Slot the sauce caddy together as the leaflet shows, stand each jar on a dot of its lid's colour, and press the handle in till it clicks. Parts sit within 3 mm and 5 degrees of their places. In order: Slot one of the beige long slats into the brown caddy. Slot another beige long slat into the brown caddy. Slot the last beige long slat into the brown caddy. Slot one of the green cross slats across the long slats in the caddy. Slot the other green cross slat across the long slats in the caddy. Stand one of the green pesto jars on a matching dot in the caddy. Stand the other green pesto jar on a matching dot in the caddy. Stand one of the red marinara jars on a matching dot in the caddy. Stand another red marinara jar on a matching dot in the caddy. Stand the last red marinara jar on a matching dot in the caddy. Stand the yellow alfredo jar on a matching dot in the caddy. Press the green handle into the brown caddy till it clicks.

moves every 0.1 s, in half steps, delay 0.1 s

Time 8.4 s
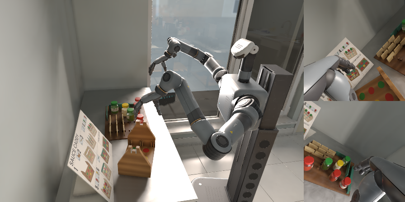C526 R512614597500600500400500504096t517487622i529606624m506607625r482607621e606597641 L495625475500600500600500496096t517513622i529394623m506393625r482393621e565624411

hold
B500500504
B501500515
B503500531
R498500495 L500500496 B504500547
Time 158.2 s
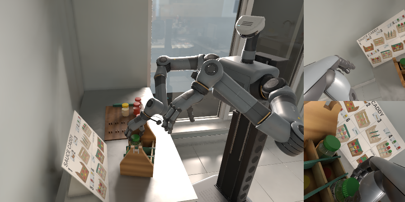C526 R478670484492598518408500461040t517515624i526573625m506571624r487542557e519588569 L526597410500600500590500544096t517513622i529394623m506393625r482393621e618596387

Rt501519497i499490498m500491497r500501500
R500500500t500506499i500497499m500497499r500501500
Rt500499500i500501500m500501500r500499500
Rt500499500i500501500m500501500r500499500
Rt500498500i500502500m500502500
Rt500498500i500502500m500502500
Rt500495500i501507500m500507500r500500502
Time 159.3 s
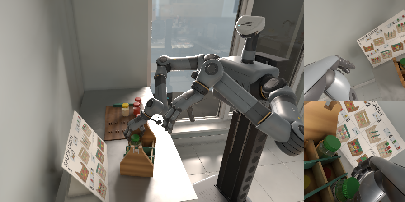C526 R478670484493598518408500461057t516509623i527582625m506583625r487541562e519588569 L526597410500600500590500544096t517513622i529394623m506393625r482393621e618596387

R500478500
R500460496498502499500r500500502
R499454476496506499500
R496460451493512497500
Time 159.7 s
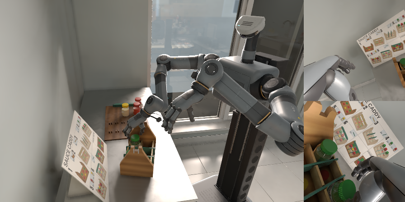C526 R478665483493598517407500462056t516510623i527583625m506583625r487540566e519586570 L526597410500600500590500544096t517513622i529394623m506393625r482393621e618596387

R493478422486518497500e490504434
R492496402484522496500
R493502400484522496500
R493502409484522498500
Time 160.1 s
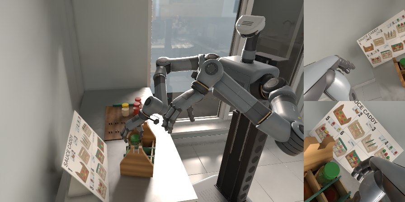C526 R477661468497599510404500473056t516510623i527583625m506583625r487540566e518587557 L526597410500600500590500544096t517513622i529394623m506393625r482393621e618596387

R495502431487518499500
R497502454492512499500
R499500476494506500500
R499500491
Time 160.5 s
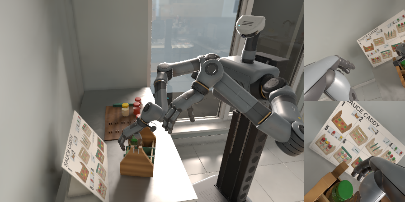C526 R476661452501600501401501487056t516510623i527583625m506583625r487540566e519592543 L526597410500600500590500544096t517513622i529394623m506393625r482393621e618596387

hold
hold
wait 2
R499500502
hold
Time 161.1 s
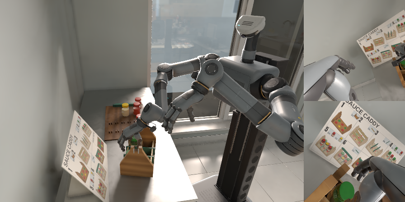C526 R475662451500600500401500487056t516510623i527583625m506583625r487540566e519592542 L526597410500600500590500544096t517513622i529394623m506393625r482393621e618596387

hold
hold
R497510501
R497522501
R497528501502498501500e502508494
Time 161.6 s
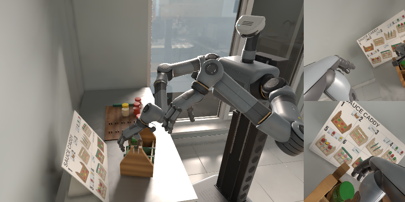C526 R475663451500600500401500487056t516510623i527583625m506583625r487540566e519593542 L526597410500600500590500544096t517513622i529394623m506393625r482393621e618596387

R498528499e502506494
R500526500
R502524501
R500514500
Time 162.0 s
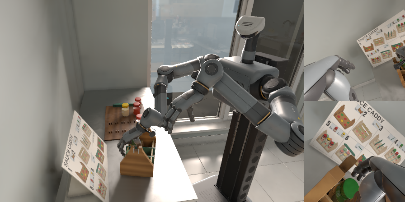C526 R475669452500600501401500486056t516510623i527583625m506583625r487540566e520595541 L526597410500600500590500544096t517513622i529394623m506393625r482393621e618596387

hold
R500500500
hold
Rt500503500i500497500m500497500
Rt500505500i500495500m500495500
Rt500505500m500495500
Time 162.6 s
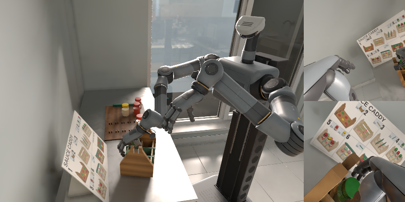C526 R475670451500600501401500486055t516510624i527582625m506582625r487540566e520596541 L526597410500600500590500544096t517513622i529394623m506393625r482393621e618596387

Rt500505500i500495500m500495500
Rt500499500i500495500m500495500
Ri500495500m500495500
Ri500499500m500495500
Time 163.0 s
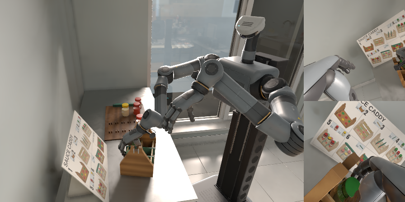C526 R475670451500600501401500486045t516514624i526576625m506576625r487540566e520596541 L526597410500600500590500544096t517513622i529394623m506393625r482393621e618596387

Ri500501500m500495500
Rt501505500i500498500m500498500
Rt501514499i499493499m500495498r500500498
Rt502523496i499489498m500491496r500500497
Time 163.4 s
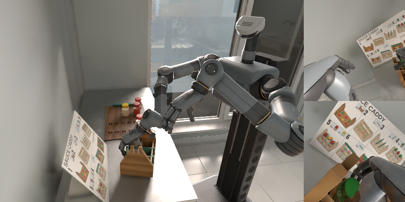C526 R475670451500600501401500486043t517514624i526574625m506572625r487540566e520596541 L526597410500600500590500544096t517513622i529394623m506393625r482393621e618596387

Rt502524495i499488497m500488495r500500497
Rt502525495i499486497m500487496r500500497
Rt501517497i499490498m500490497r500500497
Rr500500497
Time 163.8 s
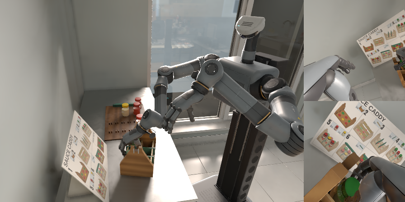C526 R475671451500600501401500486040t517516623i526573624m506572624r487540562e520596541 L526597410500600500590500544096t517513622i529394623m506393625r482393621e618596387

Rr500500497
hold
Rr500501498
R503496497
R504496495499502502500
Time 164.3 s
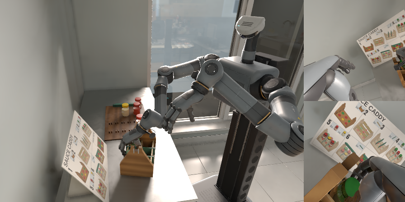C526 R475671451500600501401500486041t516515623i526573624m506571624r487541559e520596541 L526597410500600500590500544096t517513622i529394623m506393625r482393621e618596387

R504498495r500501499
R503498497
hold
hold
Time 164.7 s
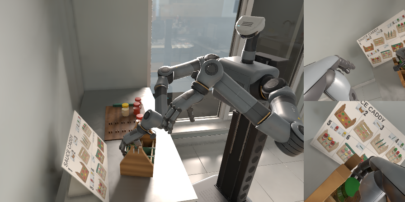C526 R475670451499600500401499487041t516515623i526573624m506571624r487542557e520596540 L526597410500600500590500544096t517513622i529394623m506393625r482393621e618596387

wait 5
Rt501509499i500495499m500495499
Rt500501500i500499500m500499500
Rt500499500i500501500m500501500
Rt500499500i500502500m500502500
R502498501t500499500i500502500m500502500
Rt500498500i500503500m500503500
Rt500495500i501507500m500510500r500499503
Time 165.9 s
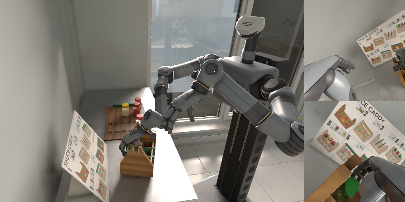C526 R475670451499600500401499487046t516513624i526576625m506574625r487542557e520596540 L526597410500600500590500544096t517513622i529394623m506393625r482393621e618596387

Rt501497500m500511499r500499505
Rt501499500m500506500r500499505
Rm500501500r500499506
R500488500t500501500
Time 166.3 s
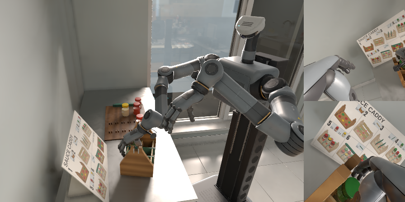C526 R476670451499600500401499487057t517510624i527582625m506585624r487541562e520596540 L526597410500600500590500544096t517513622i529394623m506393625r482393621e618596387

R500468500m500499500r500500503
R500444500
R502426501r500500501e491460507
R500414506e490452513
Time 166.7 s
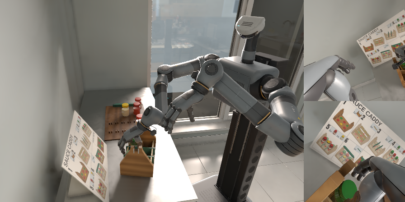C526 R475664450499600500401499487056t517510624i527583625m506584625r487540566e520593541 L526597410500600500590500544096t517513622i529394623m506393625r482393621e618596387

R495404517500502500500e491450527
R492420542501506498500
R484448571501510498500
R478480592501512498500
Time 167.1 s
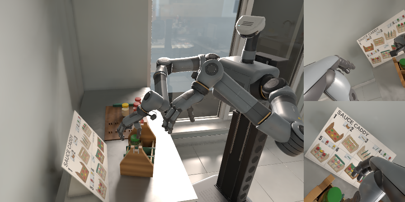C526 R475645455499600500401499489056t517510624i527583625m506583625r487540567e518584547 L526597410500600500590500544096t517513622i529394623m506393625r482393621e618596387

R476502602500512500500e501488582
R477512605500512500500e506490582
R476514602501514498500e511494575
R477514601501514498500e514496572
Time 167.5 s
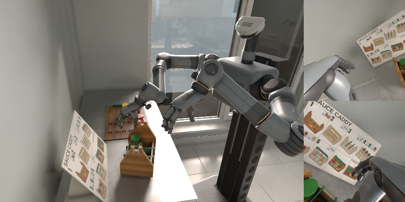C526 R470644476499600500400499498056t517510624i527583625m506583625r487540567e518581565 L526597410500600500590500544096t517513622i529394623m506393625r482393621e618596387

R479516601502514501500e518492572
R480516604502514501500
R482514605501512498500
R484514604501512498500
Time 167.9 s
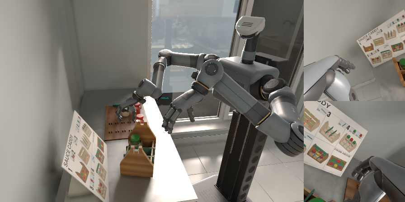C526 R465647498499600500400499508056t517510624i527583625m506583625r487540567e522580580 L526597410500600500590500544096t517513622i529394623m506393625r482393621e618596387

R489514603500514500500
R492516605500514500500e535480557
R495516604500514500500
R497514604500514500500
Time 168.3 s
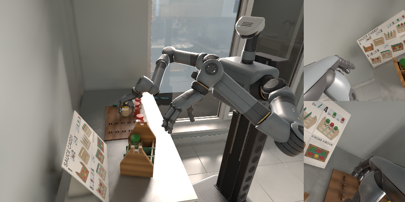C526 R462650521500600500402500518056t517510624i527583625m506583625r487540567e529577594 L526597410500600500590500544096t517513622i529394623m506393625r482393621e618596387

R501514606501514498500
R503514605500514500500
R506514604500514500500
R508514604500512500500
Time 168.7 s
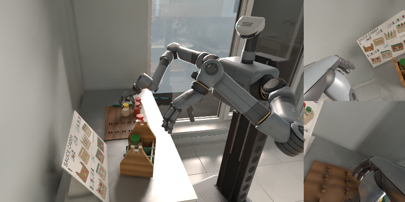C526 R462653543500600500404500528056t517510624i527583625m506583625r487540567e539573605 L526597410500600500590500544096t517513622i529394623m506393625r482393621e618596387

R512514604500512500500
R515514603500514500500
R517514604500514500500
R518516604501514498500
